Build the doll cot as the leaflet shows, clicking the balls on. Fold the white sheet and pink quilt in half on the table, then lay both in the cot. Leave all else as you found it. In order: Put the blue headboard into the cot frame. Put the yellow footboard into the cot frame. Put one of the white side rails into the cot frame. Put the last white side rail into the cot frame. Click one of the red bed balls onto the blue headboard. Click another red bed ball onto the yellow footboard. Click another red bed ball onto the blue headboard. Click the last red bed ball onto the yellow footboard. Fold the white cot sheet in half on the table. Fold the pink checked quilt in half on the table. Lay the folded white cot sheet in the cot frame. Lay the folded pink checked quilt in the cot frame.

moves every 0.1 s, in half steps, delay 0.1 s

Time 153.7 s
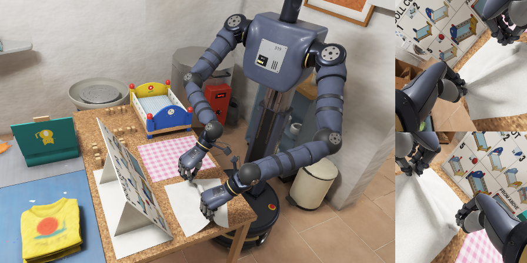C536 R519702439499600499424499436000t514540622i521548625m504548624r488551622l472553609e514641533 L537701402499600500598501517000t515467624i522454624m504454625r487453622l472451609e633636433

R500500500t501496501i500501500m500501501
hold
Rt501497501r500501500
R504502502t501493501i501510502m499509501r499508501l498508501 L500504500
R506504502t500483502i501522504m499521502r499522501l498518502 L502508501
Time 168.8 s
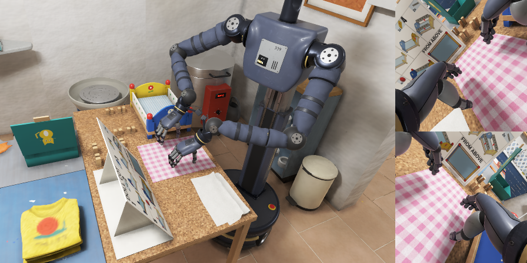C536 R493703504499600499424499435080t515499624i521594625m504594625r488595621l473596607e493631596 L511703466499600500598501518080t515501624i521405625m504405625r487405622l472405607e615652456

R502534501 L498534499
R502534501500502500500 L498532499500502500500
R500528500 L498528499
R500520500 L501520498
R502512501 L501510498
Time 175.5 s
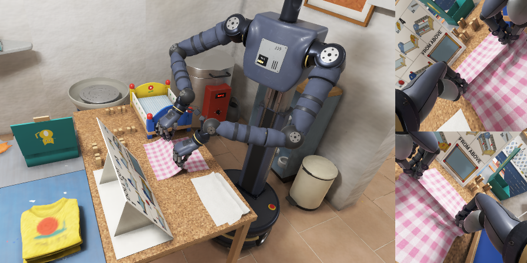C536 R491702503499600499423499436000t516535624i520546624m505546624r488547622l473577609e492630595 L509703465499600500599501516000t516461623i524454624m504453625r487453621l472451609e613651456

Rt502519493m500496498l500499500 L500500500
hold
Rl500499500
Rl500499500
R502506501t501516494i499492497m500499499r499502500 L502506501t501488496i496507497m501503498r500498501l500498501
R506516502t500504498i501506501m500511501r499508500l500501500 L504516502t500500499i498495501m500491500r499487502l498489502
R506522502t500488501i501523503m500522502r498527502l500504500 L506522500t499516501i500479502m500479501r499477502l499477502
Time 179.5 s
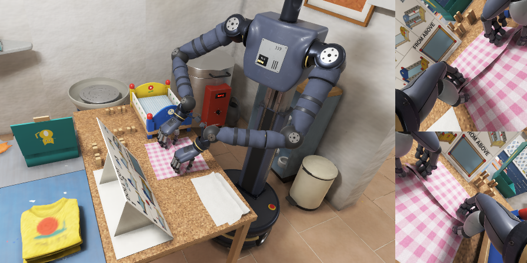C536 R493712503499600499423499436036t514516625i521566625m504568626r488564621l472566609e495635594 L510712466499600500599501517030t515482624i521437626m504436625r488438622l472435609e614653459

Ri500495500r500495500l500495500 Li500506500m500505500r500506500l500505500
Ri500494500r500495500l500495500 Li500509499m500505500r500506500l500506500
Ri500493499r500495500l500495500 Li500508499m500505500r500506500l500506500
Ri500492499r500495500l500495500 Li500503499m500505500r500506499l500506500
Rt501509499i500495498m500499500r500501500l500501500 Lm500505500r500506499l500506500
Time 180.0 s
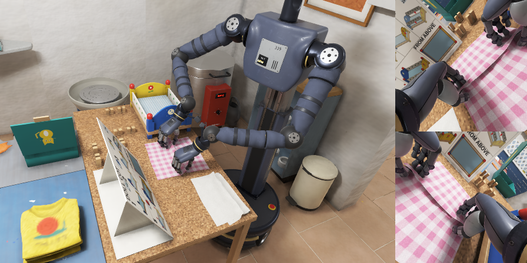C536 R493712503499600499423499436034t515516625i521561626m504568625r488556622l472558609e495635594 L510712466498600500599502517022t515480624i522442627m504444625r487448622l472443609e614653459

Rt501517497i499493497m500496499r500502500 Lm500505500l500506500
Rt502524495i499492496m500494498 Lm500505500l501505500
Rt502524495i499492498 Lt500497501i499504499l501502500
Ri500494498m500496499r500498500l500498500 Lt501489499i499509498m500502499
Rt501509498i500494499m500496500r500497500l500497500 Lt501480496i499513496m501504497l500501500
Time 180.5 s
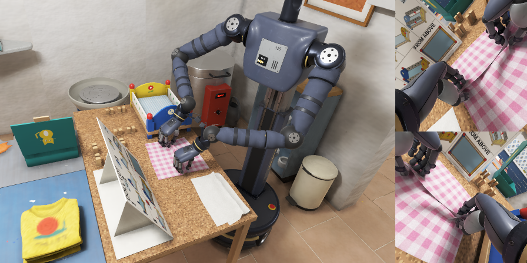C536 R493713504499600499423499436006t516536621i520551623m504562623r487558622l472559609e496636594 L510712466498600500599502517017t515478624i521442626m504450626r487453621l473450610e614653459

Rt501510497i500493498m500496500r500496500l500496500 Lt502475494i499515495m501507497
Rt501510497i500492498m500496500r500496500l500496500
Rt501511497i499491498m501496500r500496500l500496500 Li499509497m500506498
Rt501512496i499491497r500497500 Lt501485495i499510497m500506498
Rt501514496i499490497m500497500r500497500l501497500 Lt501484495i500511496
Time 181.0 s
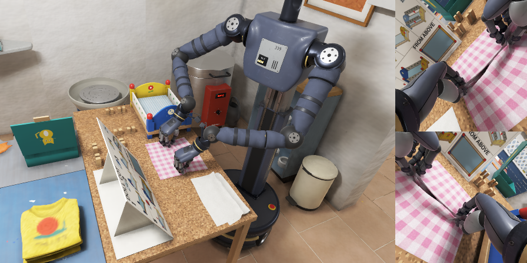C536 R493712504499600499423499436002t515535623i521550625m504556623r487552622l472553609e496635594 L510712466499600500599501517000t515466623i520451625m504453625r487453621l472452610e614653459

Rt502515495i499489496m500497499r500497500l501497500 Lt502483494
R500504500t502516495r500497500 Lt502482494i499511495
Rt502517494i499488495m500497499r500497500l500498500 Lt501482494i497511495
hold
hold
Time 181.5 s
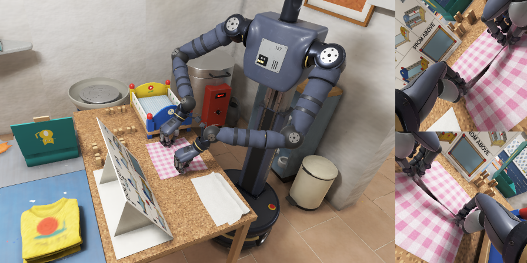C536 R493712504499600499423499436001t514535623i519549625m504554623r487547622l472550609e496635594 L510712466499600500599501517000t516466623i520452625m504454625r487453621l472452610e614653459

hold
Rm500497499
hold
Rt503518494
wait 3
Ri501487495
hold
Rm500497499
hold
hold
R495492502m501497499 L499492497
R493480501e489486500 L497478497e497492486
R492468499502502501500 L493466495
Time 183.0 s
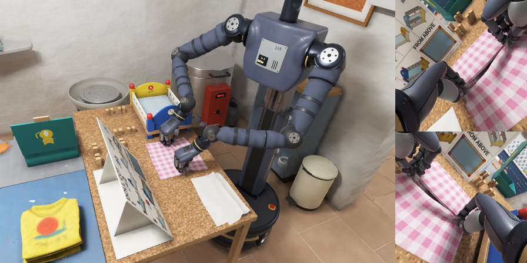C536 R492711504499600499423499436001t513535623i517549625m504553624r487547622l472549609e495635594 L510711466499600500599501517000t515465623i520451625m504454625r487453621l472452610e614653459

R494462500t504519494i503486495m500497499 L493460495
R494464500 L495462496
R494470500 L495468496
R496482498t502519493i495489495m500495498 L497482497
hold
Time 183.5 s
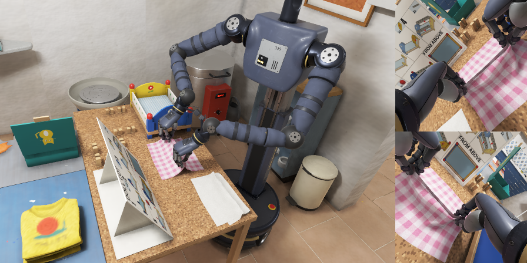C536 R491702503499600500423499437000t516536624i526547625m504553625r487547622l472549609e492631595 L508702465499600500599501517000t515465623i520451625m503454625r487453621l472452610e612651456

L500500500
Rt502519493
hold
R498498499 L498498499
R485484494 L486484492
R470466488 L469466485
R454450481 L454448481
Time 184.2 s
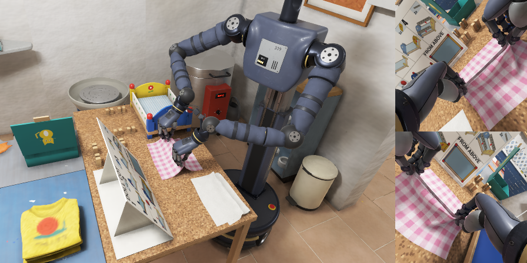C536 R490700502499600500423499437000t515536624i524549625m504552624r487547622l472549609e492630595 L507700464499600500599501517000t515465623i520451625m503454625r487453621l472452610e611650455

R443438476 L444436474
R439432475 L440432473
R442432474e478464484 L442434474
R444434474 L445434475
R449440477 L451440477e450436486
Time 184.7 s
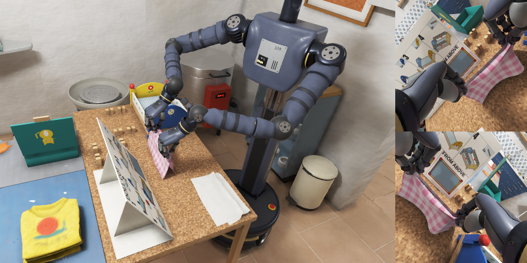C536 R475684496499600500423499437000t515536624i524549625m504552624r487547622l472549609e487622592 L492684457499600500599501517000t515465623i520451625m503454625r487453621l472452610e597639454

R467466486 L467466486e468448484
R489496495 L488494493e489476491
R518526508 L518528508e517506485
R544548518 L544548518e540530482
R558550526 L561552525
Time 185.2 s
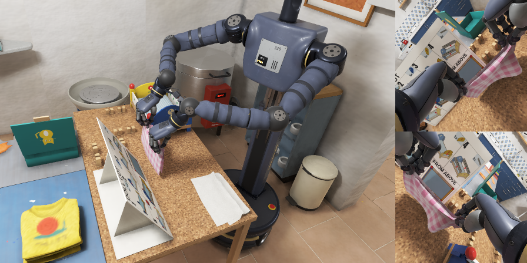C536 R469679493499600500423500437000t515536624i524549625m504552624r487547622l472549609e485620590 L486678455499600500599501517000t515465623i520451625m503454625r487453621l472452610e591630451

R564546529 L565546527
R566544529 L566544528
R566544529 L566544529
R566544529 L566544529
R566544529e515520511 L565544527
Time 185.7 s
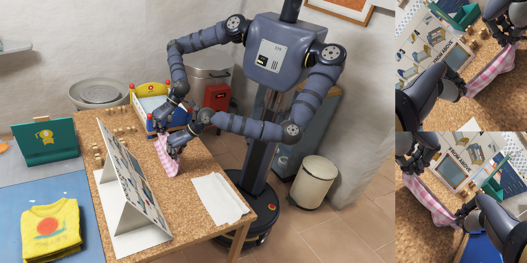C536 R486692501499600500423499437000t515536624i524549625m504552624r487547622l472549609e490626595 L503691463499600500599501517000t515465623i520451625m503454625r487453621l472452610e607641448

R564544529 L565544527
R564544529 L565544527
R566544529 L566544528
R566542529 L564542529
R560538527 L560538527
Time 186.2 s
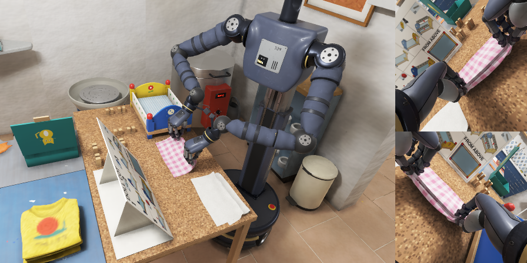C536 R504704509499600500423499437000t515536624i524549625m504552624r487547622l472549609e495633598 L521703471499600500599501517000t515465623i520451625m503454625r487453621l472452610e623650449

R555530523 L557530524
R546520519e514514504 L546520519
R536510517 L534510516
R520504510 L520504508
hold
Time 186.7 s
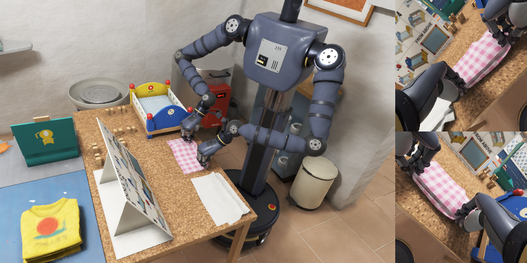C536 R518711515499600500423499437000t515536624i524549625m504552624r487547622l472549609e500639600 L535710477499600500599501517000t515465623i520451625m503454625r487453621l472452610e635654452

hold
hold
hold
R500498500t502516494i496490496m500498499r500503500l499502500 L500498500t501485495i500509496m501502498r500498501l499497500
R500496500t501503498i497502499m500508500r500508500l498508501 L500496500t500497498i501495500m500490500r499488502l497489501
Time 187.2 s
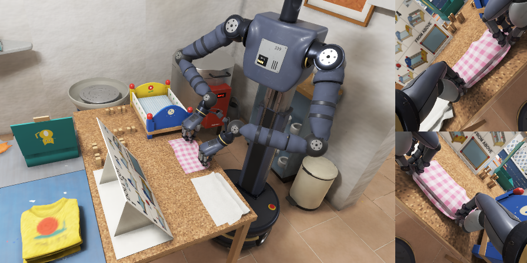C536 R518711516499600500423499437000t515536624i524549625m504552624r487547622l472549609e500639600 L536710477499600500599501517000t515465623i520451625m504454625r487453621l472451610e636654452

R500496500t500488501i499517501m500515501r499523501l499520501 L500496500t500510501i501482502m500479501r499477501l499479501
R500496500t500483501i499524501m500518501r499525500l501523500 L500496500t499516501i501476500m500477500r499474501l500479500
R500496500t500484501i499523499m500514501r501517499l502517499 L500496500t499516502m500483500r501485499
R500496500t500492500i498512498m500508500r501508499 L500496500i500490499m500491500r501494499l501492499
R500496500i499504499l501504499 L500496500t500503500l502495499
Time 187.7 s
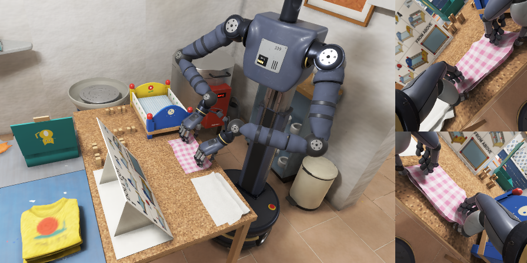C536 R518710516499600500423499437037t515520624i522573626m504572625r487573622l472574610e500639600 L536709477499600500599501517037t515480624i521427625m504428625r487426622l471427610e635654452

R500494500 L500494500
R500492500l500501500 L500492500
R500488500 L500490500
R500482500 L500482500
R500472500 L500472500
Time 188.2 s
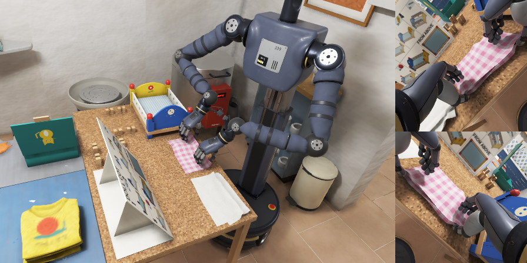C536 R518708516499600500423499437040t515519624i521575625m504574625r488575621l472577609e500638600 L536707477499600500599501517040t515481624i521426625m504426626r487425622l473423609e635654451

R501462498 L500460500
R502456494 L504452495
R516462468 L516456466
R530474439e503534434 L533466431
R539486417e512544410 L542478409
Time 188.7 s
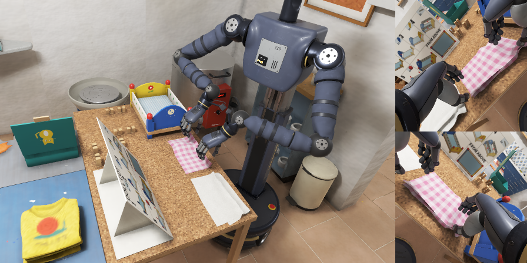C536 R521698511499600500423499437040t515519624i521575625m504574625r488575621l472577609e499638598 L538696472499600499599501517040t515481624i521426625m504426626r487425622l473423609e637651447

R544494405e524548402 L547486403
R546498404e531544400 L548490401
R545500408e534536402 L547494403
R543502407e538528403 L547496403
R543504407e541520407 L548498401500498500500
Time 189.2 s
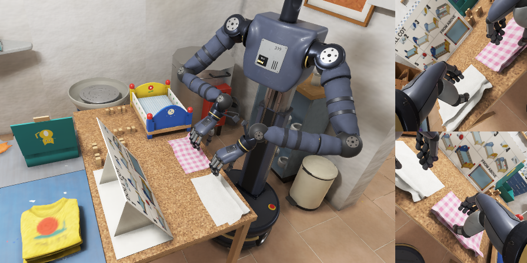C536 R533697486499600500423500437040t515519624i521575625m504574625r488575621l472577609e506649572 L552693446499600500599501517040t515481624i521426625m504426626r487425622l473423609e653639435

R544508405499498502500e544514410 L549502399
R545510406e548508411 L548504401
R544512410e550504417 L545514408
R539516417e550500426 L537528420
R527524440 L522542453
